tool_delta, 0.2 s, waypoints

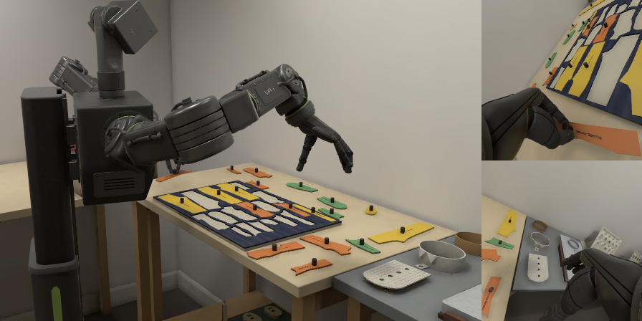R 175 310 1191, 0 100 0, 100 0 1, 81, tips 13 -10 103, 18 89 104, 3 90 105, -11 90 102, -24 88 86. L -226 510 1926, -2 100 1, -99 -2 -13, 4, tips 12 -24 105, 14 -45 106, 6 -36 60, -8 -34 54, -18 -33 49. Base. Camera 1432, 0 24 97, 100 0 0

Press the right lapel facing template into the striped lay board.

R500500500500500499500t500500500 L561447499500502478496t500496499i500501499m500500500r500500500l500500502 B500500500
